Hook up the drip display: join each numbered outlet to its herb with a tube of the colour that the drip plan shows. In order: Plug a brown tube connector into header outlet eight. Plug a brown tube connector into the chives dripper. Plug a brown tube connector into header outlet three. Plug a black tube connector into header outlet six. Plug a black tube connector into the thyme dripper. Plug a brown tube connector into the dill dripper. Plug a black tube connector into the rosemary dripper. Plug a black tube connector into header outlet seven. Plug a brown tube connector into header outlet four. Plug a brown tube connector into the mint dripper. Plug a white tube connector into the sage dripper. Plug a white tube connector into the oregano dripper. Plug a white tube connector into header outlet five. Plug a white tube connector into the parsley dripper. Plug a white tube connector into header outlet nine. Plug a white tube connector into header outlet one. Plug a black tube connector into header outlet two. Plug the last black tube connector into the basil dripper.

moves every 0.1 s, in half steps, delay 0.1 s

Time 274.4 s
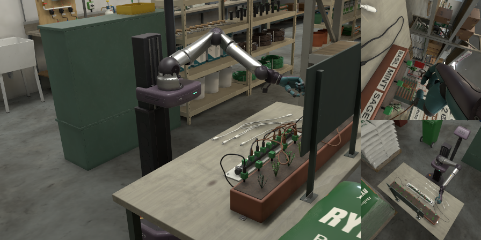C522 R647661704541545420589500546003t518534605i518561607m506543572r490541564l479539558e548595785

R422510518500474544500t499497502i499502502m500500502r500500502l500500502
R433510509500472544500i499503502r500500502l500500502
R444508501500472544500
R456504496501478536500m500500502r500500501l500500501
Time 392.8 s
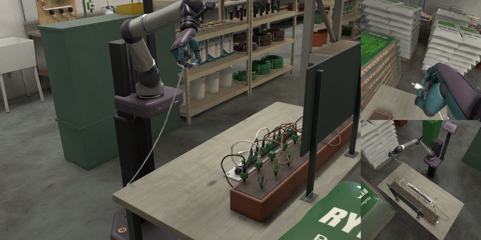C522 R512578554530591471430500428001t517535606i519557608m507545563r490543555l478542551e451560647

R552474526500454500500
R552476528498452500500t500507497
R552476528498452500500
R552476528500452500500
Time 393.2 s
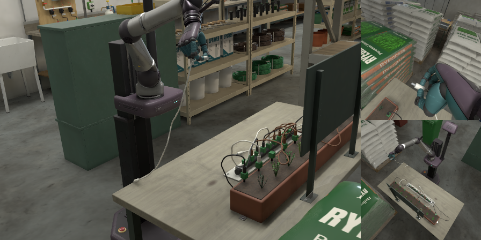C522 R521575558536591479451500413001t517535606i519557608m507545563r490543555l478542551e449560647

R552474526500454498500
R552474526500454498500
R552474526500452498500
R554474529500452500500
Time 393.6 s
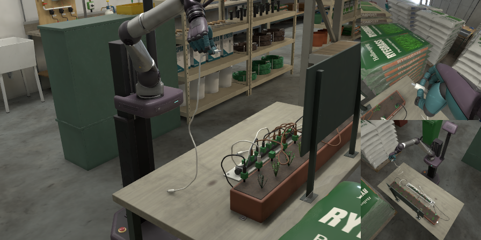C522 R530571563541591490476500403001t517535606i519557608m507545563r490543555l478542551e449562646

R554474529500454500500
R556474531500462500500
R552476528500472498500
R538482521
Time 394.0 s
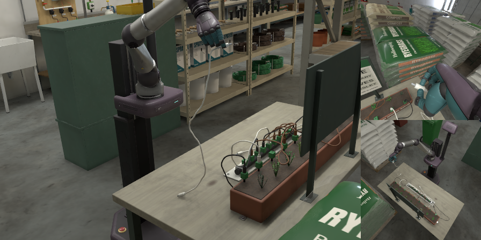C522 R539567567542591500500500400001t517535606i519557608m507545563r490543555l478542551e452564643

hold
hold
R500498504498498500500
hold
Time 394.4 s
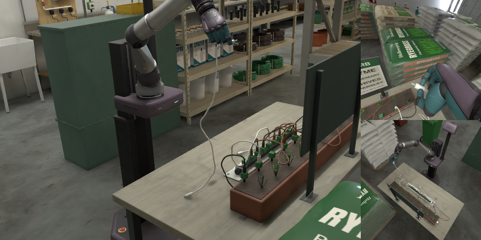C522 R543565569542591502505500400001t517535606i519557608m507545563r490543555l478542551e456565642

hold
R498498502500500500500
hold
hold
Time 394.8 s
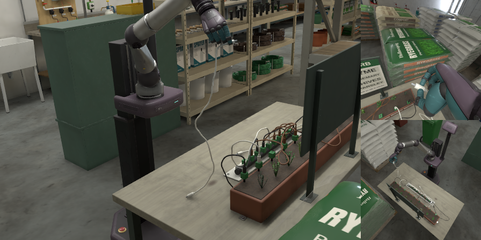C522 R543565569542591502506500400001t517535606i519557608m507545563r490543555l478542551e455565642

hold
hold
hold
hold
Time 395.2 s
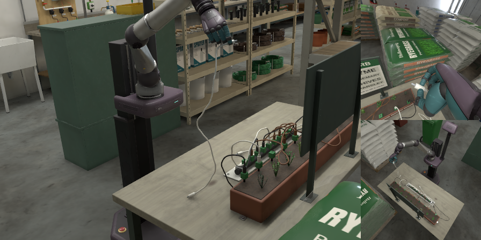C522 R543565569542591502506500400001t517535606i519557608m507545563r490543555l478542551e456565642

hold
hold
hold
hold
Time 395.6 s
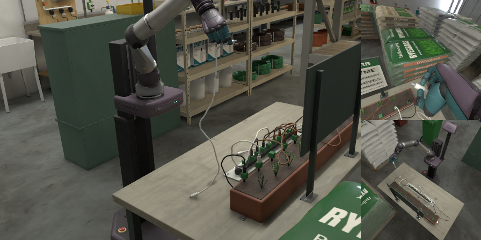C522 R543565569542591502506500400001t517535606i519557608m507545563r490543555l478542551e456565642

hold
hold
hold
hold
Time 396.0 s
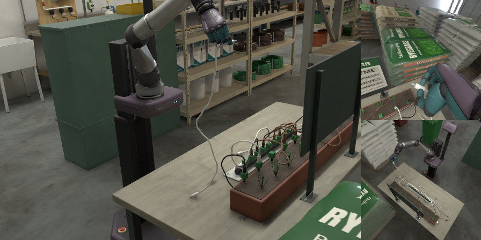C522 R543565569542591502506500400001t517535606i519557608m506545563r490543555l478542551e456565642

hold
hold
hold
hold
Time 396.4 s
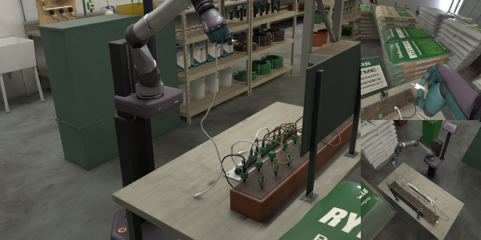C522 R543565569542591502506500400001t517535606i519557608m507545563r490543555l478542551e456565642

hold
hold
hold
hold
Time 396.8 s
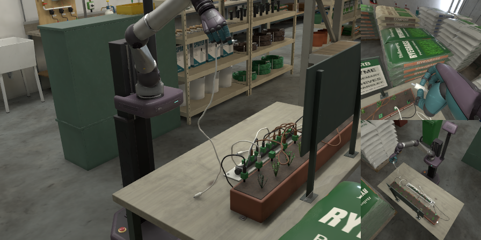C522 R543565569542591502506500400001t517535606i519557608m507545563r490543555l478542551e456565642

hold
hold
R506506529498498498500
R512518553496492496500
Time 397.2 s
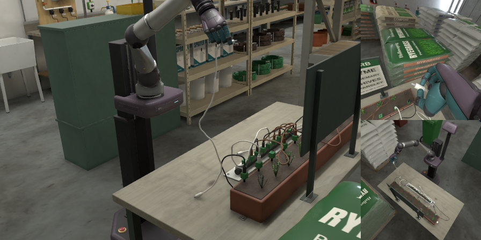C522 R543565569542591502506500400001t517535606i519557608m507545563r490543555l478542551e456565642

R518544568491482491500e422508502
R519570566487472487500
R517582558481464484500
R514580549479460482500t501509496i502490494
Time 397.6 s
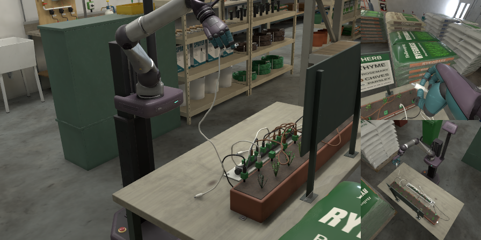C522 R546573579546589502515494401001t517535606i519557608m507545563r490543555l478542551e445565643

R512574547477458482500t502511495i503488492
R512570543475458484500t502513494i503487491
R512568543475458484500t502512494
R515570541473458486500t501510495i503489493
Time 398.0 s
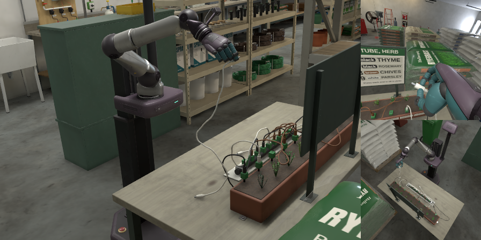C522 R549585586553585502536479409001t518535606i518557608m507545563r490543555l478542551e431574640

R514570543473458488500t501507497i502492495
R514572543473458492500t500507497
R514572543470460498500
R514570543468462503500
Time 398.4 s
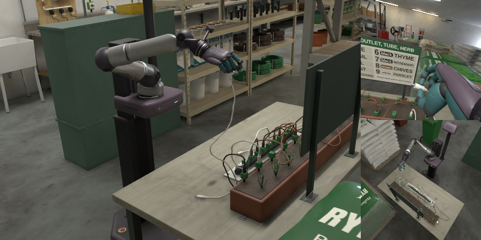C522 R552597592558582502554464424001t517535606i520557608m507545563r490543555l478542551e423586635

R514568543463468509500
R513564541461474515500
R513560539458480519500
R513556537458482521500
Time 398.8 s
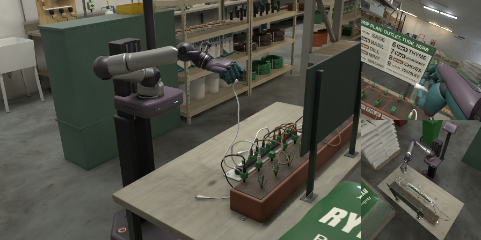C522 R554608598553584495569453444001t517535606i519557608m507545563r490543555l478542551e421594632

R513556537458484523500
R513556537456486522500
R511556537456488522500
R511556537456488522500
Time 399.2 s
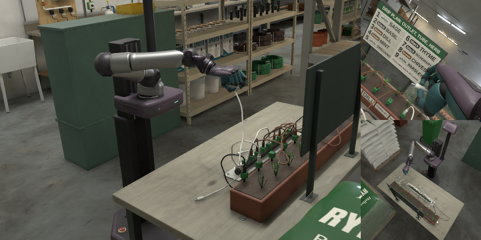C522 R556618603544587478579451462001t517535606i519557608m507545563r490543555l478542551e422590633

R513556537456486522500
R513556537456486522500e527496490
R513556537456484522500e529504486
R513558539458484523500e532510483
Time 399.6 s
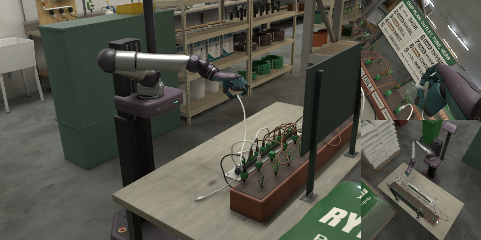C522 R558628608534584458588456482001t517535606i519557608m507545563r490543555l478542551e427587632

R515560537458482523500t502507497
R517562534458482521500
R524562526458480521500
R531562517460478521500e550522476
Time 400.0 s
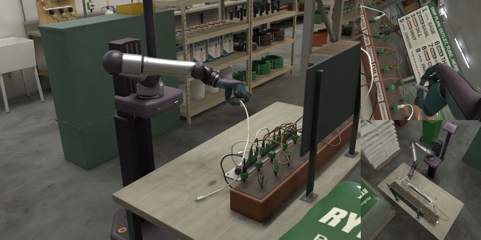C522 R560637612529577444593464499001t518535606i519557608m507545563r490543555l478542551e431588630

R540558501460476519500e554522476
R545554488460472519500
R550542472462470517500e559486495
R554532458462468517500t501509496i501491495e558476501
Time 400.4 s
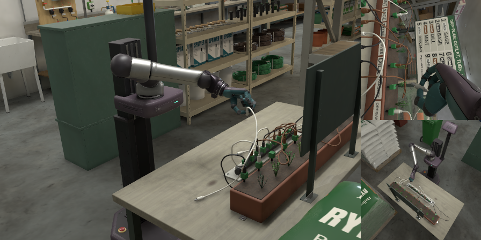C522 R568647611530565431595478521001t518535606i519557608m507545563r490543555l478542551e442591626

R559518443465466515500t501510495i501490494e561462509
R562512429465466513500t502511494i502489493e565466509
R569514417465472509500t502513493i503487491e568496498
R572524412465478505500t502515492i502485490e570532484
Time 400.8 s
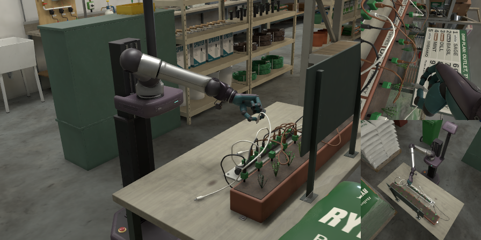C522 R579650600539553425591492541001t518535606i524556608m507545563r490543555l478542551e453586627

R560548425470486502500t502517490i498484488e557570471
R543568445476492498500e537594465
R523576470t502517490e519598467
R509572487492500497500
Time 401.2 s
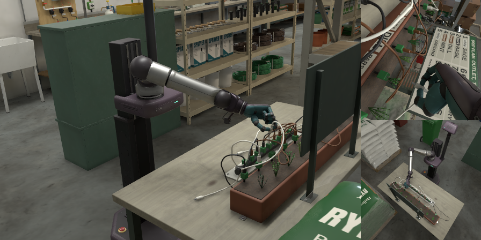C522 R587657589543543421588499547001t519535606i519557608m507545563r490543555l478542551e460594624

R502560496t501513493i502487491
R500550500t501508496i501491494m500500499l500501500
R498538500t501507497i501492495
R498530500
